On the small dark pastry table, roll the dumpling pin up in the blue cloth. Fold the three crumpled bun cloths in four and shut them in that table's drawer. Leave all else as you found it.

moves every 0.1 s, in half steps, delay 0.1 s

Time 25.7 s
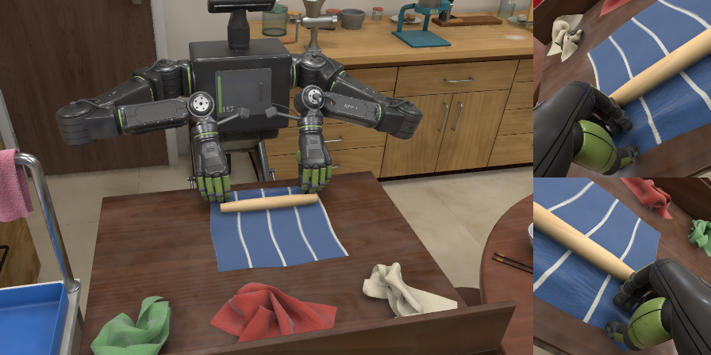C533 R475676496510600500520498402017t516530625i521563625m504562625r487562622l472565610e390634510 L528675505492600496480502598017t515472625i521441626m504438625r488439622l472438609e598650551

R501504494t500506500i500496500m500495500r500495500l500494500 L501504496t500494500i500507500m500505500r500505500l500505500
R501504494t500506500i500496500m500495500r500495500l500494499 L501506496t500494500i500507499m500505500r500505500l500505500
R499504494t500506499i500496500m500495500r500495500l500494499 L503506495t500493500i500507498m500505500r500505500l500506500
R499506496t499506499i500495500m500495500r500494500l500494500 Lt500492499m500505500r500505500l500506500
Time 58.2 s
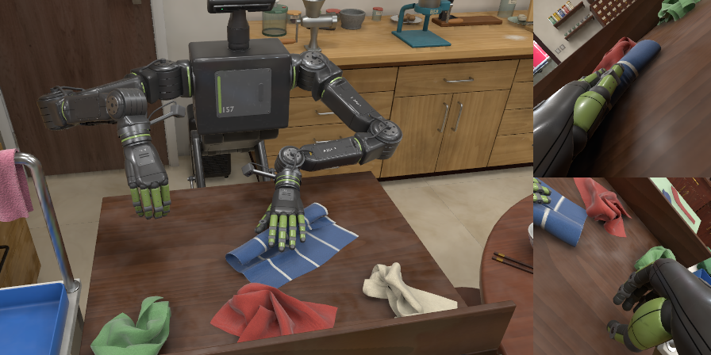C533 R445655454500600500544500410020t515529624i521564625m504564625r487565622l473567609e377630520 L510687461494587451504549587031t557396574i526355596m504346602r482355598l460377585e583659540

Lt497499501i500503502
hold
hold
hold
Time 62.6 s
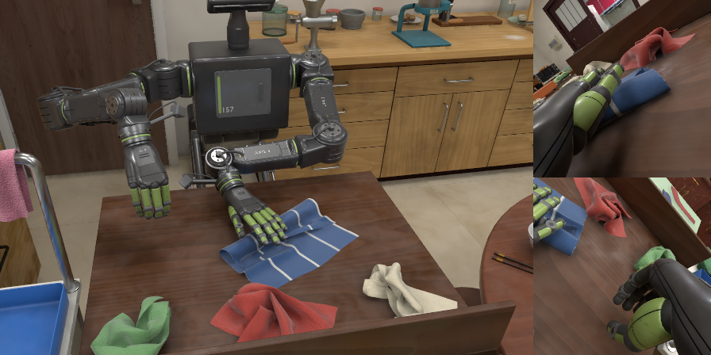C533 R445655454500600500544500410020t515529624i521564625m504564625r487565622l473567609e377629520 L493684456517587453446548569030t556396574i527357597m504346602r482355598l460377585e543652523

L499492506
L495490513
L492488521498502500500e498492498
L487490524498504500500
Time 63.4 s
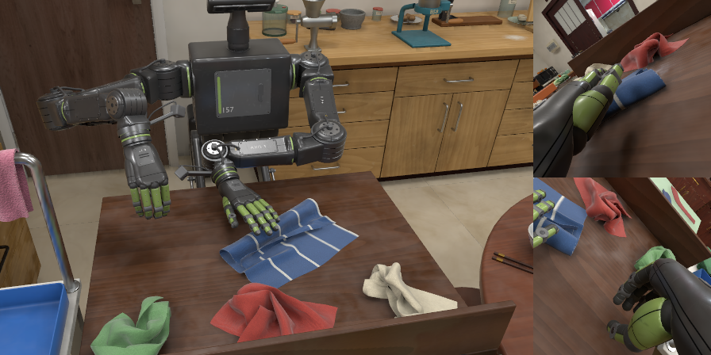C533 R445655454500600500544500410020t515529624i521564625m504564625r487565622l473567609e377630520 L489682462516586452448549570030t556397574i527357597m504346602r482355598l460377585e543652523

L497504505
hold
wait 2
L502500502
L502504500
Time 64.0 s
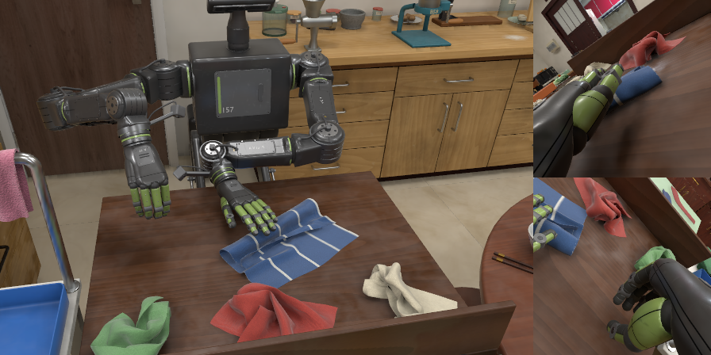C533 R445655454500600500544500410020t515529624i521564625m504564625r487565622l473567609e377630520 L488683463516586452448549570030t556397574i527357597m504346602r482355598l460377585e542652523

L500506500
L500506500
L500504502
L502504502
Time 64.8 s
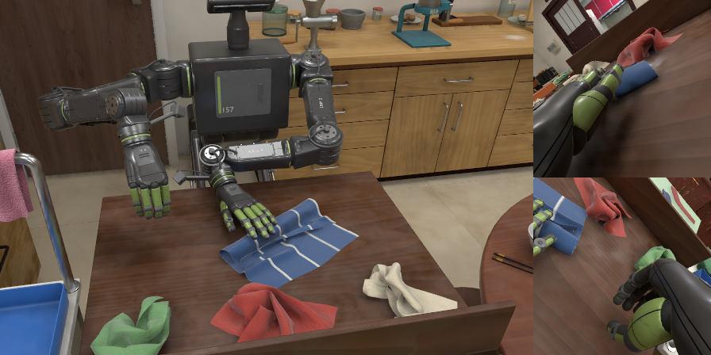C533 R445655454500600500544500410020t515529624i521564625m504564625r487565622l473567609e377630520 L488686463517586451448550570030t556397574i527357597m504346602r482355598l460375583e541654523

hold
Ll500503504
Ll500502503
Ll500503503
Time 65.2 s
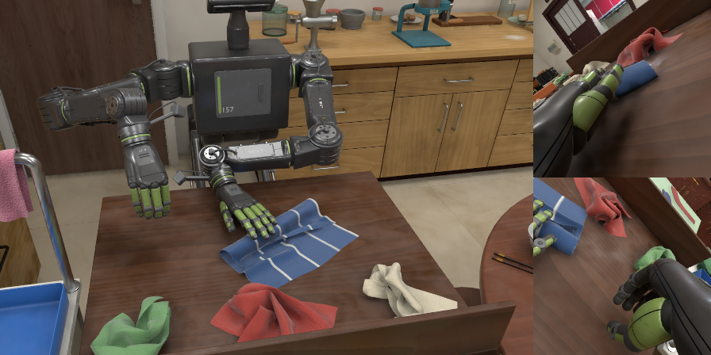C533 R445655454500600500544500410020t515529624i521564625m504564625r487565622l473567609e377630520 L488686463517586451448550570030t556397574i527357597m504346602r482355598l460375583e541654523

L502502498l500504504
L505504497l500503504
L507504493l500505505
L510504492l500505506
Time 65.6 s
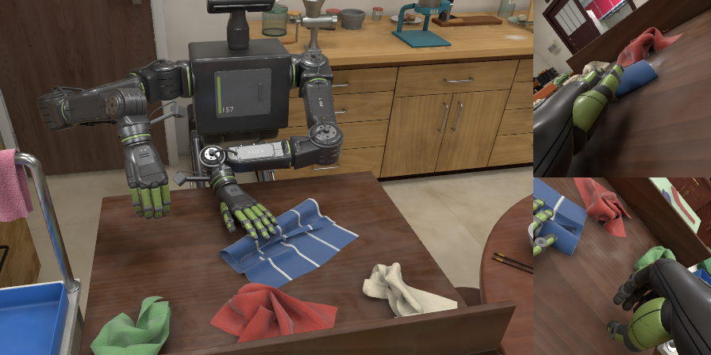C533 R445655454500600500544500410020t515529624i521564625m504564625r487565622l473567609e377630520 L488686462517586451448550570030t556397574i527357597m504346602r482355598l460374582e541654523

L512504490l500507507
L513506488
L515506487l501506507
L513504488
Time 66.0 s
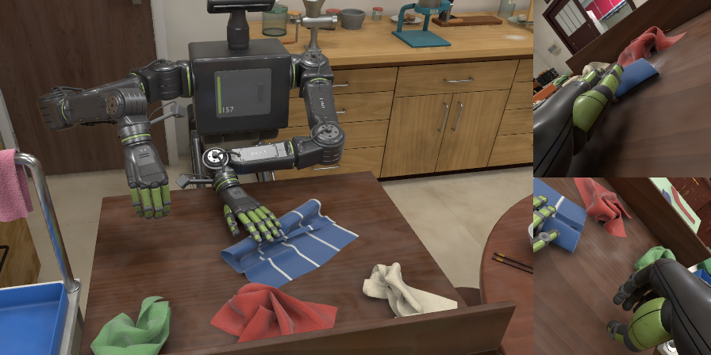C533 R445655454500600500544500410020t515529624i521564625m504564625r487565622l473567609e377630520 L491686460518586451449550570030t556397574i527357597m504346602r482355598l460376584e542654523

L513504488l501506507
L513506488
L513506488
L513506488
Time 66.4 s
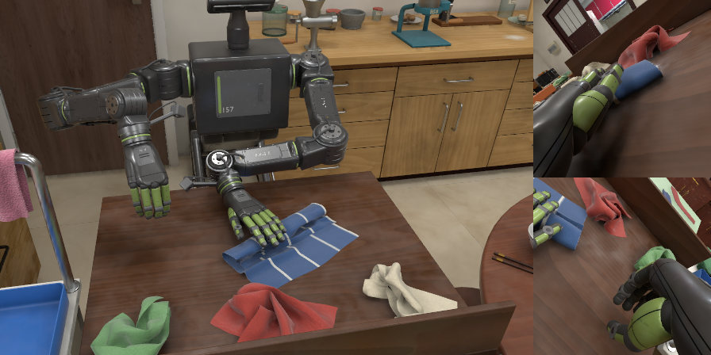C533 R445655454500600500544500410020t515529624i521564625m504564625r487565622l473567609e377630520 L493686457518586451449550570030t556397574i527357597m504346602r482355598l460377585e544654523

L513506488l500505505
L513504488
L513504488
L515506489l500502503
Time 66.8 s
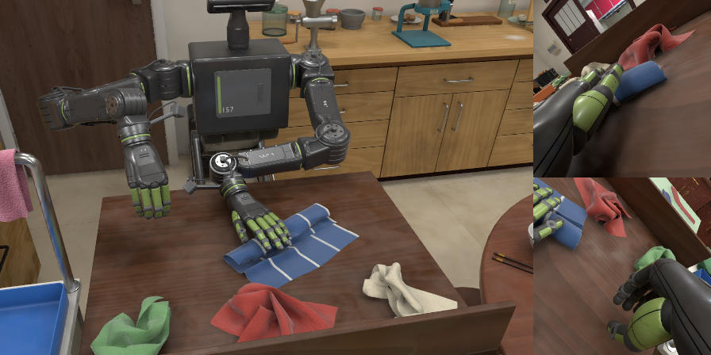C533 R445655454500600500544500410020t515529624i521564625m504564625r487565622l473567609e377630520 L496686454518586452449550570030t556397574i527357597m504346602r482355598l460380587e545653523

L515504489l500502502
L513504488l500502502
L513506486l499502502
L515504487l499500500
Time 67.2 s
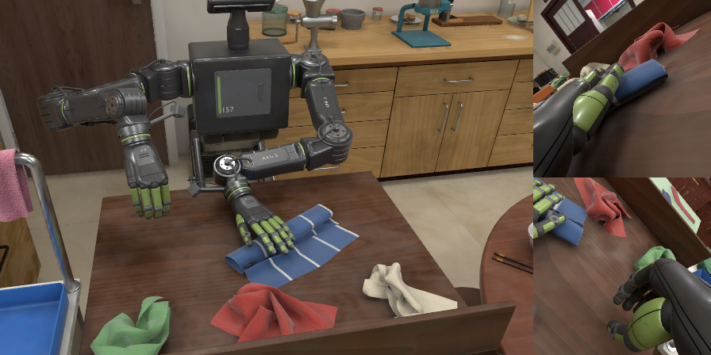C533 R445655454500600500544500410020t515529624i521564625m504564625r487565622l473567609e377630520 L498686451518586452449550570030t556397574i527357597m504346602r482355598l460380588e547653523

L515504489
L515504489
L515504489l500500501
L515504487l500499500
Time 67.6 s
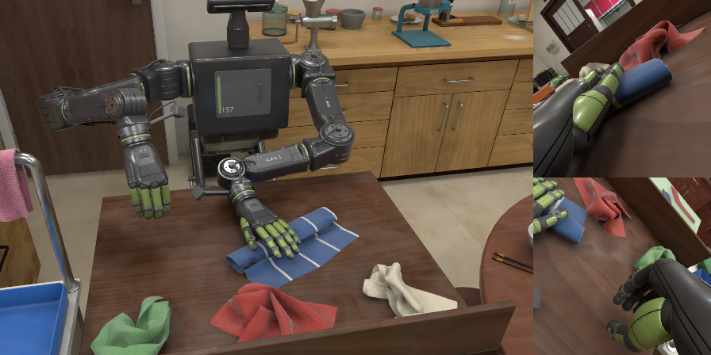C533 R445655454500600500544500410020t515529624i521564625m504564625r487565622l473567609e377630520 L501686448517586452448550570030t556397574i527357597m504346602r482355598l460379587e548653524

L513506486
L513508486l501503503
L515508487t499499500l501504504
L515508487l500501500
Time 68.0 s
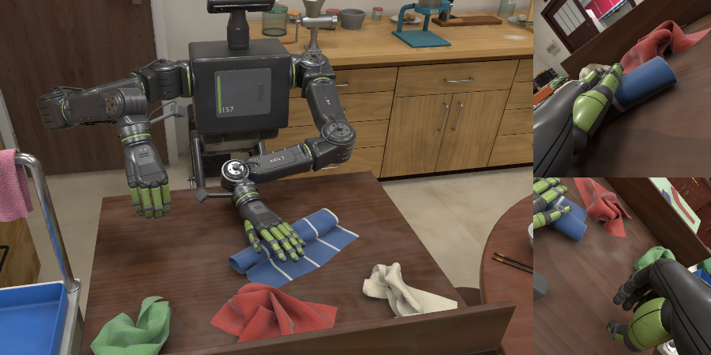C533 R445655454500600500544500410020t515529624i521564625m504564625r487565622l473567609e377630520 L503686445517586451448550570030t556396574i527357597m504346602r482355598l460378587e549653524

L515508489l500498497
L512508490t498500501l499497495
L511506494t500501501l499497495
L509506496t499501502l499497495
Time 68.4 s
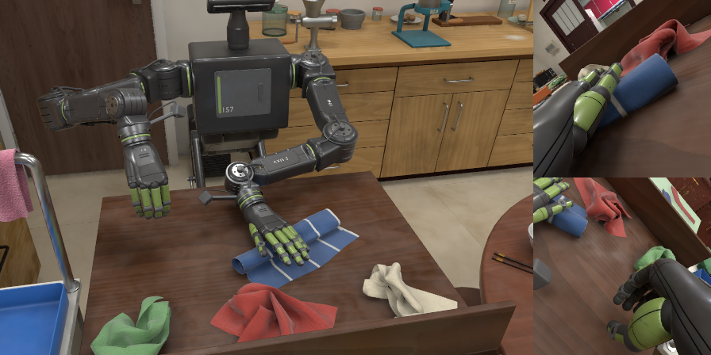C533 R445655454500600500544500410020t515529624i521564625m504564625r487565622l473567609e377630520 L505686443517586452448550570029t556395573i527357597m504346602r482355598l461379588e550653524

Ll499498495
Ll500500498
Ll500498495
Ll500498496
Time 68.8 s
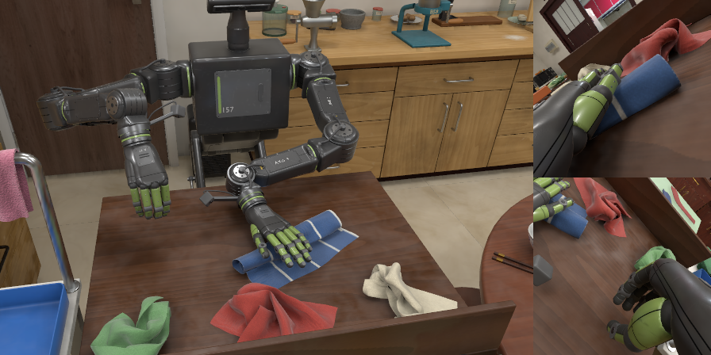C533 R445655454500600500544500410020t515529624i521564625m504564625r487565622l473567609e377630520 L506686442517586451448549570029t556396574i527357597m504346602r482355598l460378585e550653524

Ll500499498
hold
hold
Lt499500502
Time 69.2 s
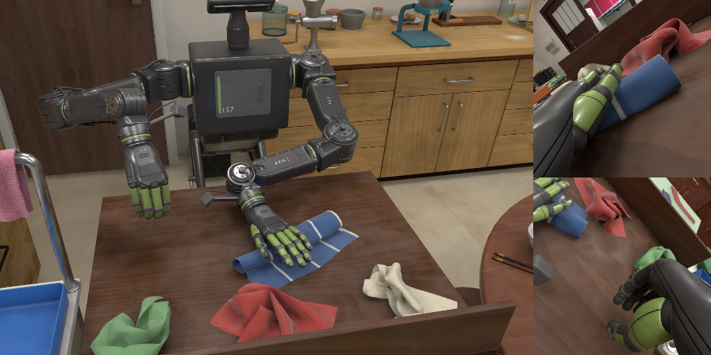C533 R445655454500600500544500410020t515529624i521564625m504564625r487565622l473567609e377630520 L506686442516586451448549570029t556396574i527357597m504346602r482355598l460377582e551653524

Ll500500501
Ll500501502
Lt498500502l500501503
Ll500502503
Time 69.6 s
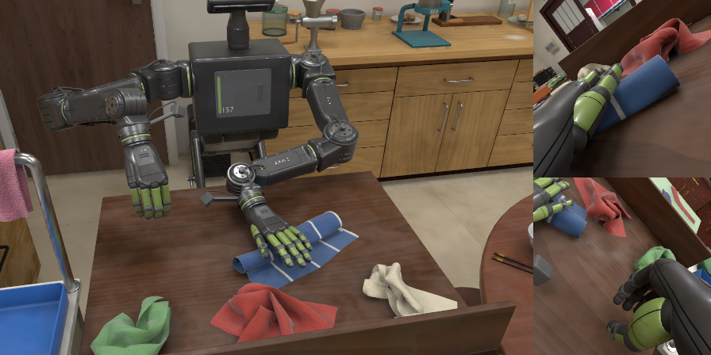C533 R445655454500600500544500410020t515529624i521564625m504564625r487565622l473567609e377630520 L506686442516586451448549570029t556396574i527357597m504346602r482355598l460377583e551653524

Ll500501503
Lt500501501l499500501
Lt500501501
Lt500501501
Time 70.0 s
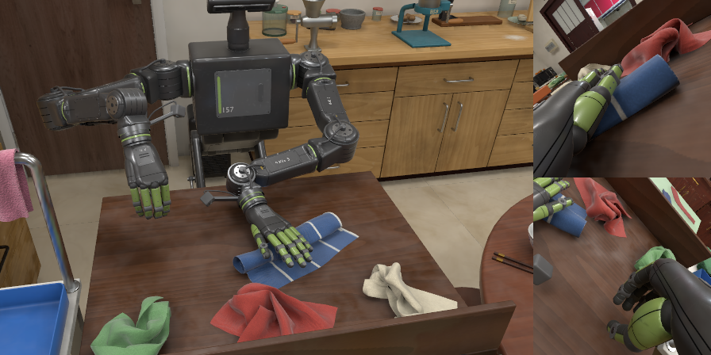C533 R445655454500600500544500410020t515529624i521564625m504564625r487565622l473567609e377630520 L506686442517586451448549570030t555396575i527357597m504346602r482355598l460377585e551653524

hold
hold
L502506500l500500499
L504506499
L507506495l500499498
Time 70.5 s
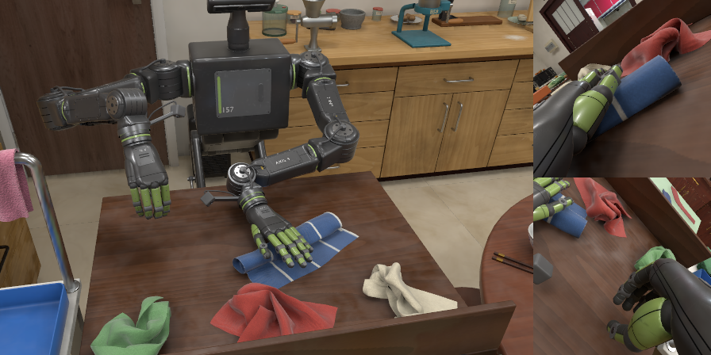C533 R445655454500600500544500410020t515529624i521564625m504564625r487565622l473567609e377630520 L506686442517586452448549570030t554396575i527357597m504346602r482355598l460378587e551653524

L510506492t501500500l500498497
L512506490l500498496
L515506489t501500500l500497495
L515506487l500497495
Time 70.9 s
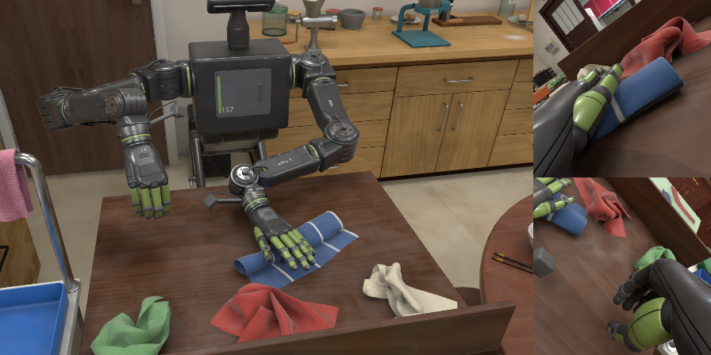C533 R445655454500600500544500410020t515529624i521564625m504564625r487565622l473567609e377630520 L508686440517586452448549570030t556396574i527357597m504346602r482355598l460378587e551653524

L515504487l499498495
L516504489t500501501l499498495
L516506489l499497494
L517506487t499500500l499497493
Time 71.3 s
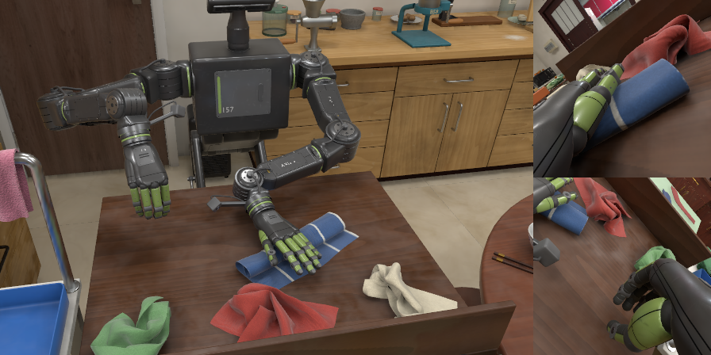C533 R445655454500600500544500410020t515529624i521564625m504564625r487565622l473567609e377630520 L511686437517586452448549570030t556397575i527357597m504346602r482355598l460377585e552652524

L517506487l499496491
L517506487
L517508487l501502504
L517508487
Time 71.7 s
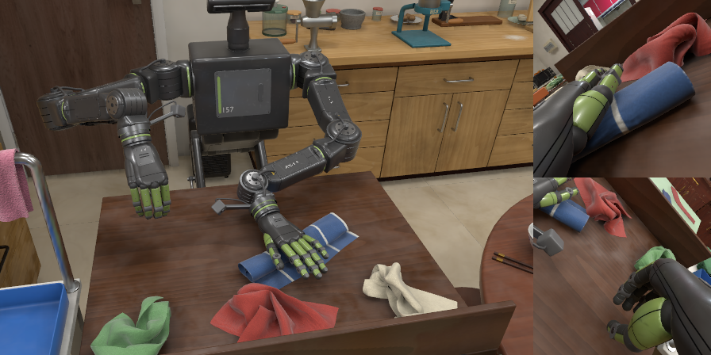C533 R445655454500600500544500410020t515529624i521564625m504564625r487565622l473567609e377630520 L513686434516586452448549570030t556396574i527357597m504346602r482355598l459373577e552652524

L515508487l501504507
L517508487
L516508489
L517508487
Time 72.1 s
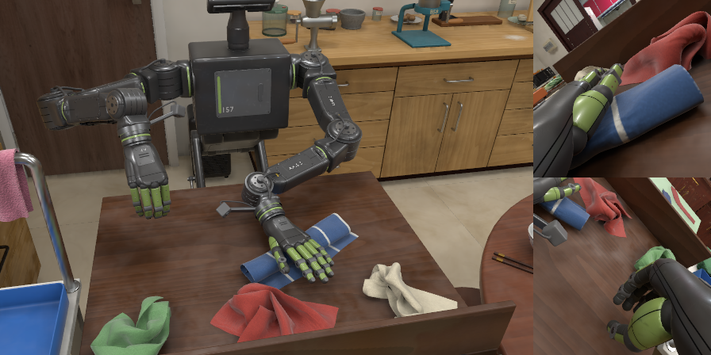C533 R445655454500600500544500410020t515529624i521564625m504564625r487565622l473567609e377630520 L516686431516586451448549570030t556396574i527357597m504346602r482355598l460377585e552652524

L517508487
L515508489
L515508489t499500500
L512508492
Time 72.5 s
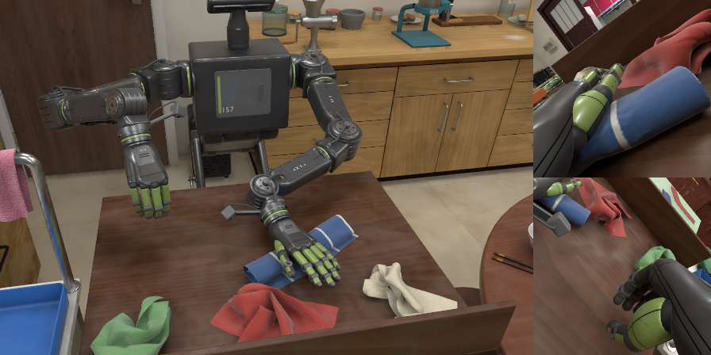C533 R445655454500600500544500410020t515529624i521564625m504564625r487565622l473567609e377630520 L519686428516586452448549570030t556396574i527357597m504346602r482355598l460377585e552651524

L509508496t497499500
Lt497499500
Lt496499500
hold
